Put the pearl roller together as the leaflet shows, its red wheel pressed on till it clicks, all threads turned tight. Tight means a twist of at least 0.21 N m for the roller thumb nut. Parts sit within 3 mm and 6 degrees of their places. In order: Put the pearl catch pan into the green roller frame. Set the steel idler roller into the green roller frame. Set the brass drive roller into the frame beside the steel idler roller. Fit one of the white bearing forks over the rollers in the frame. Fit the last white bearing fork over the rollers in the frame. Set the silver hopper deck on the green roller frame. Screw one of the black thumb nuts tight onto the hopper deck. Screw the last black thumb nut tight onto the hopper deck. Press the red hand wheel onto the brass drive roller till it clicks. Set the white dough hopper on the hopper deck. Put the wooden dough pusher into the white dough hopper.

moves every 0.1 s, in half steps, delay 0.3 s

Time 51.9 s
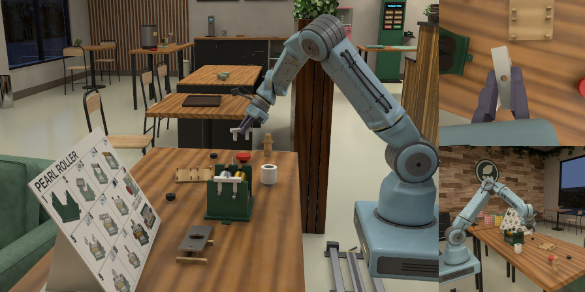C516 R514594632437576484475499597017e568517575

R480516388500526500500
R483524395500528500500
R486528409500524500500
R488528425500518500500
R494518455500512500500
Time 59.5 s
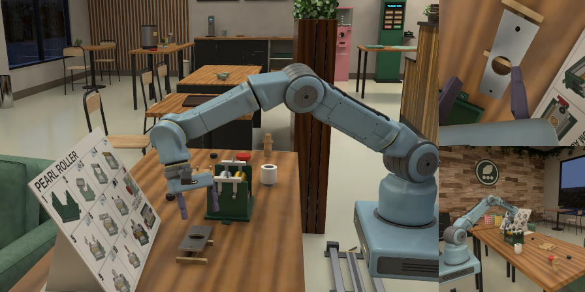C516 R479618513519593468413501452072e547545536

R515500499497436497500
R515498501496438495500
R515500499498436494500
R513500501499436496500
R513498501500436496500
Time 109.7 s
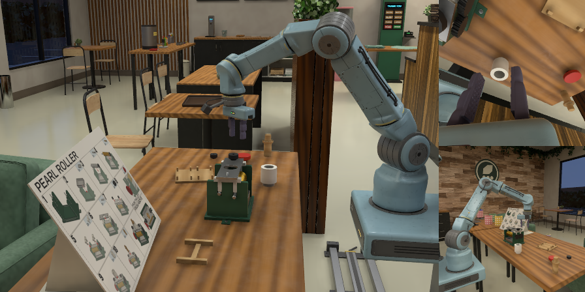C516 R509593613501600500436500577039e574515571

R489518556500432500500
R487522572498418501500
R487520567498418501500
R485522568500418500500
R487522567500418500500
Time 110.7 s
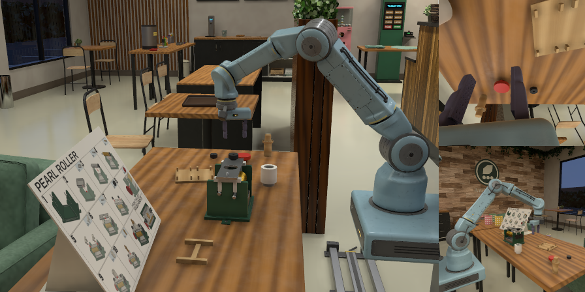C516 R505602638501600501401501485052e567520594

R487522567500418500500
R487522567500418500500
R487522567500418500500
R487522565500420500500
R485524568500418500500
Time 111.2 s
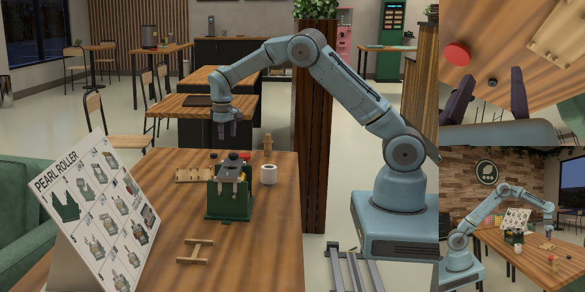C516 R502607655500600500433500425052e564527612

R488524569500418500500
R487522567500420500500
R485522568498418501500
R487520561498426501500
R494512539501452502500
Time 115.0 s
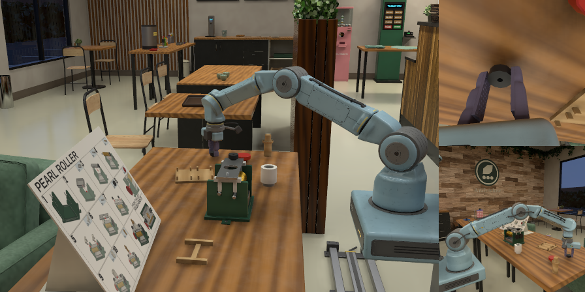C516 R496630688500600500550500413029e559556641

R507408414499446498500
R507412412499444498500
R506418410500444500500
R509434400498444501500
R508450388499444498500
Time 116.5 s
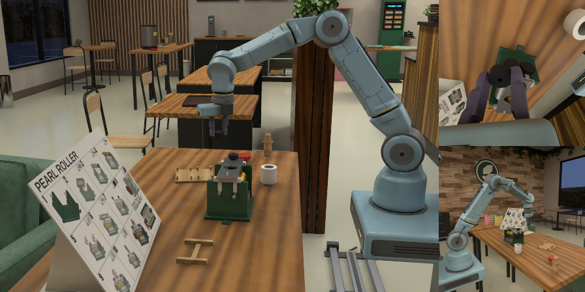C516 R502591605499600500592501540029e579513606

R510520381500448500500
R508522381497448499500
R507520396499454498500
R506518416500462500500
R505510451498478501500
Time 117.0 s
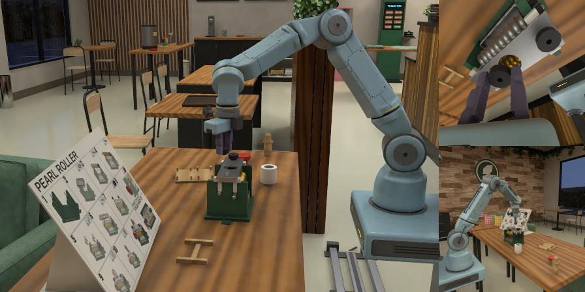C516 R504595571500600500560500580029e577512596

R502504484
R500500500500500500500
hold
hold
hold
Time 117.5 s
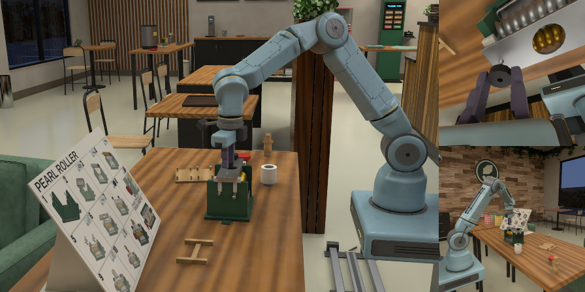C516 R505598557500600499540501591029e573515591

hold
R498504501
R497508499
R499510498
R499508498
R499508498
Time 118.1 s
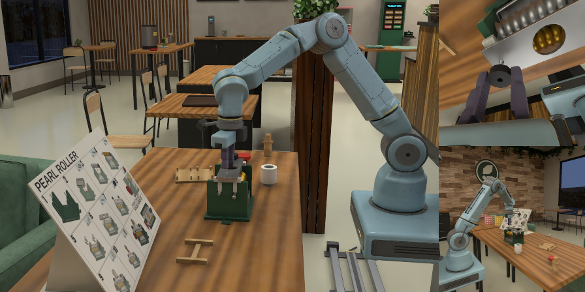C516 R505599557500600500541500591029e573515591

R500510500
R500510500
R500510500
R500510500
R500510500
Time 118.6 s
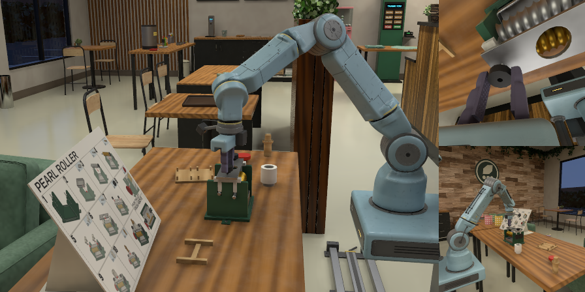C516 R505601556500600500540500591029e572516590

R500510500
R500514500
hold
R500500500
hold
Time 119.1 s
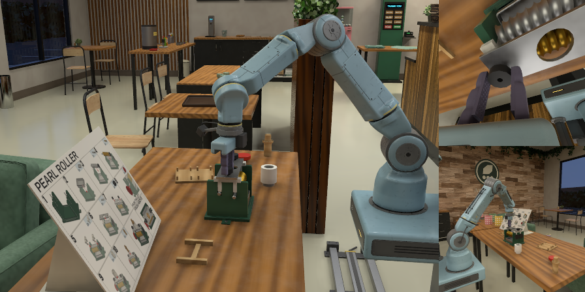C516 R505602556500600500541500591029e571516590

hold
hold
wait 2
R505500496500544500500
R508502493500588500500
R509502490501604502500
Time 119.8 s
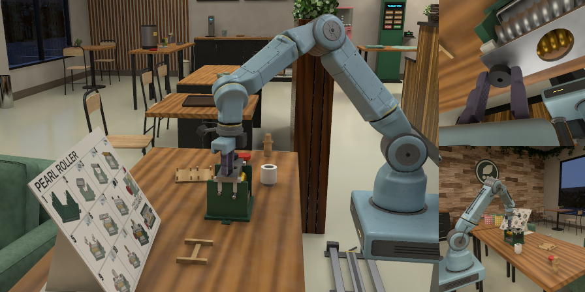C516 R505602556500600499541501591029e571516590

R506502489501606502500
R504502488500604500500
R501502487500606500500
R499502487501604502500
R498502488501606502500
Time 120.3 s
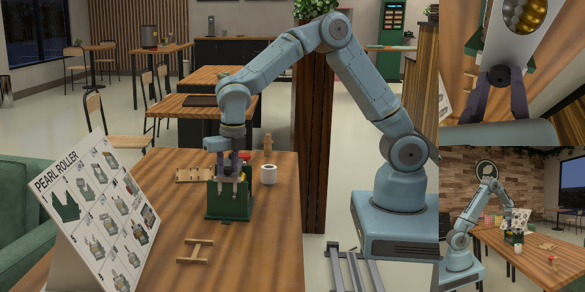C516 R507602554500600500595500532029e574514584

R494502490501606502500
R492502490501610502500
R490502491501612502500
R487502494501612502500
R486502497501612502500
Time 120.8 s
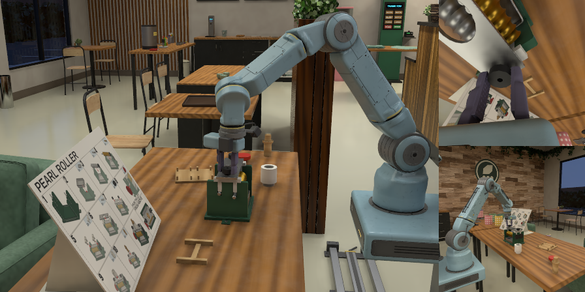C516 R506602550500600501579500438029e575514576

R485502499503610501500
R486502503503612501500
R485502506503612501500
R487504509503612501500
R490504512503610501500
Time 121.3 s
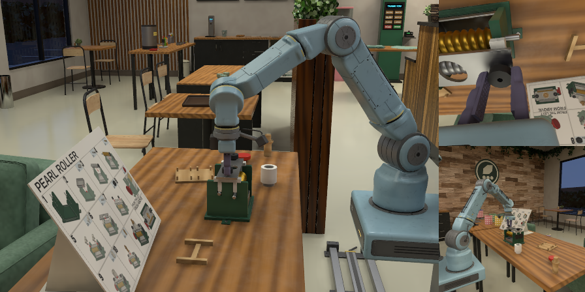C516 R503602549501600500496500400029e575515567

R492504514503610501500
R493504516503610501500
R496504517502610499500
R498504518502612499500
R502504516503610501500
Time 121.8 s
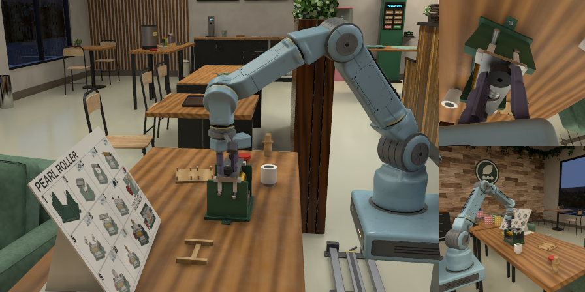C516 R500602551501600500411501454029e575518560

R505504518503612501500
R508504516502610499500
R510504515503612501500
R511504513503610501500e512514454
R512506510503610501500
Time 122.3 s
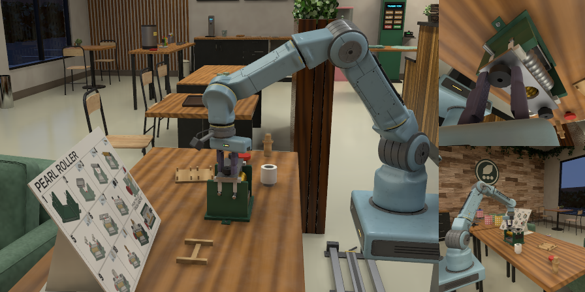C516 R501602554501600500422501563029e576519552

R514506508503614501500
R513506506502612499500
R510506505504580499500
R504506505504538499500
hold
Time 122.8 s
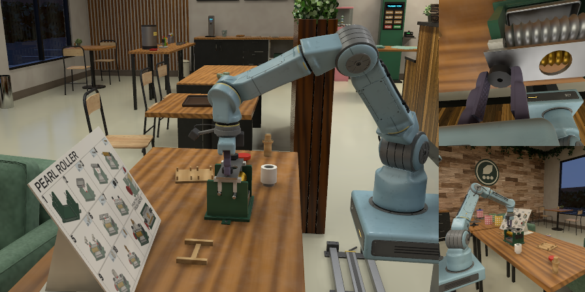C516 R504602555500600499515501599029e579523541

hold
R502506510502500499510
R503506514e499506492
hold
R500500500502492499500
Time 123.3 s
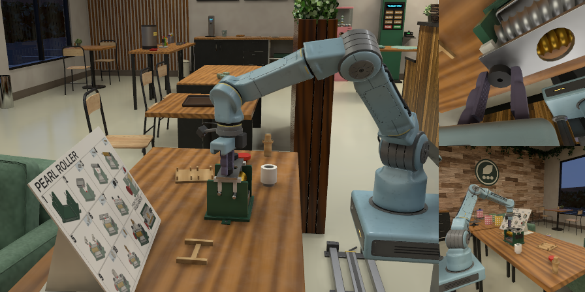C516 R505602555499600499541501591030e580525536

R493500503502452499500
R486500503500410500500
R483500500498392501500
R483498496499388498500
R484498491499390498500
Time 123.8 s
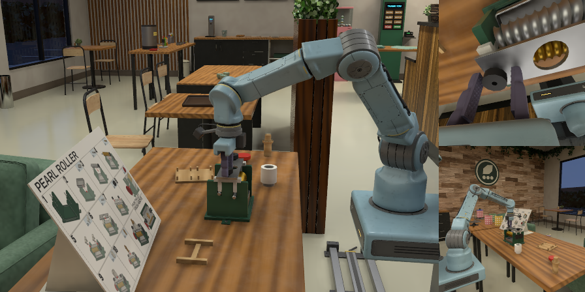C516 R505603557500600500526500596039e580525537

R485500489498388501500
R487500488500388500500
R490498485500388500500
R494500483499388498500
R498500484499392498500
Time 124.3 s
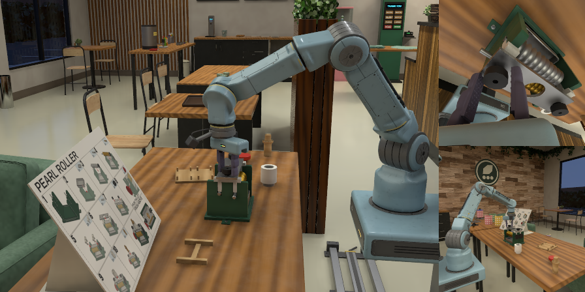C516 R500603556500600500424500565039e576521549

R502500482499390498500
R506500483500388500500
R509500484500388500500
R511500485499388498500
R513500491499388498500
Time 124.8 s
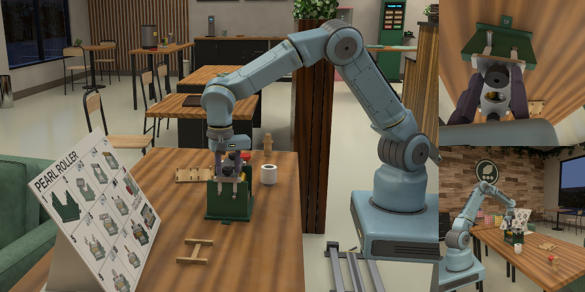C516 R499603551501600500406501466039e574519557

R515500494500390500500
R518500495500388500500
R516498498500390500500
R516498502500388500500
R517500506502390499500
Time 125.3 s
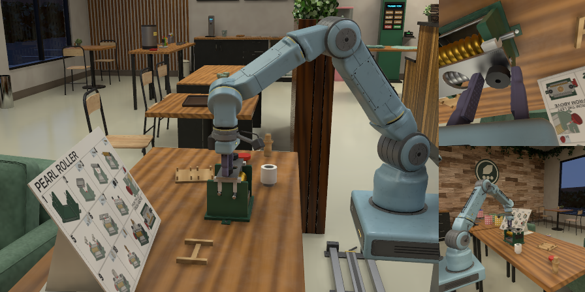C516 R503603548500600501483501401039e574516565

R514500509502386499500
R511500513499390498500
R508500514499392498500
R506500515500394500500
R503500514500392500500
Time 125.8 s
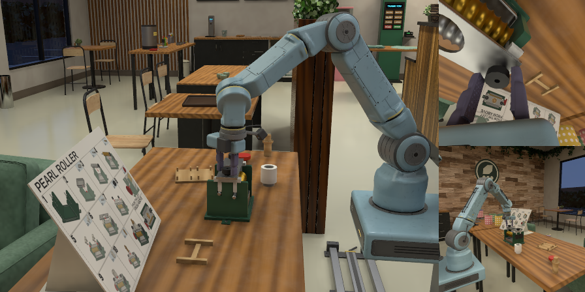C516 R507603549499600501570502429039e576514573

R499500515499394498500
R493500516501394497500
R490500512500394500500
R491500505500426500500
R494500502500468500500
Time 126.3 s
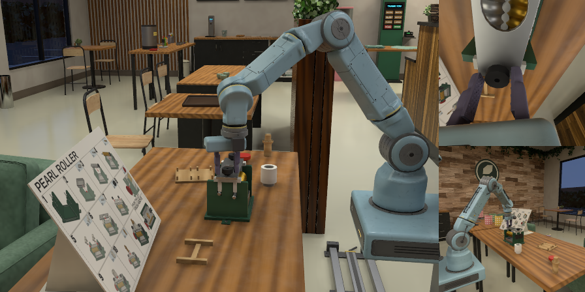C516 R508603554500600500595500532039e575513583

hold
hold
R500500500500502500461
hold
hold
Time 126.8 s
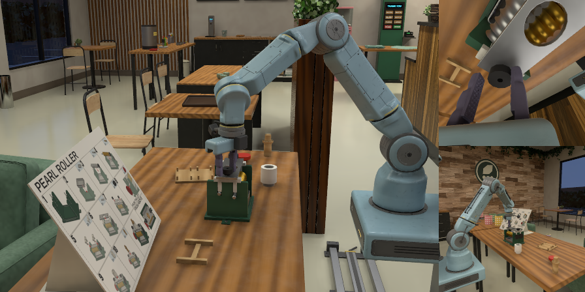C516 R506603555499600500572500569039e573515587

hold
hold
hold
hold
R504500499500532500500
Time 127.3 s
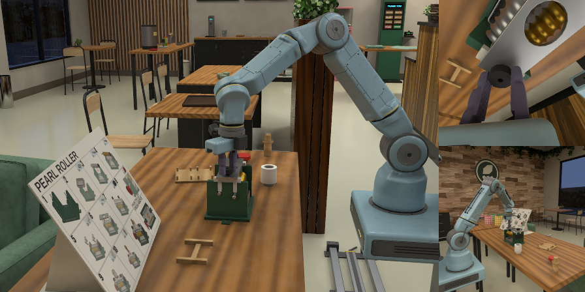C516 R506603555499600500573500569027e573515587

R506500493500576500500
R507500491500600500500
R506500489499608503500
R504500488501610502500
R500500489501610502500
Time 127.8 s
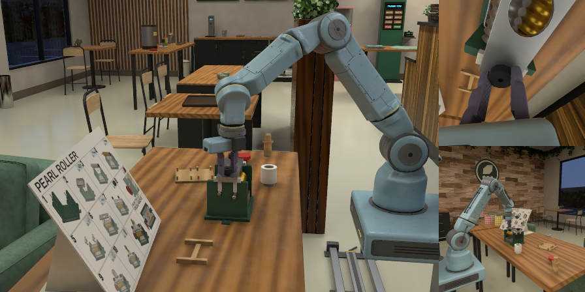C516 R507603554500600500592500539027e573514585

R498500488501610502500
R496500489501614502500
R493500492501616502500
R491502493501616502500
R488502496501614502500
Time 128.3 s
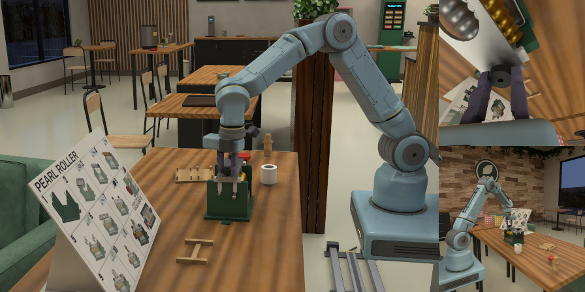C516 R506603551500600501582500443027e575514576

R487502499501616502500
R488502502501616502500e502508461
R487502505503614501500
R488502509503614501500
R489502511503614501500
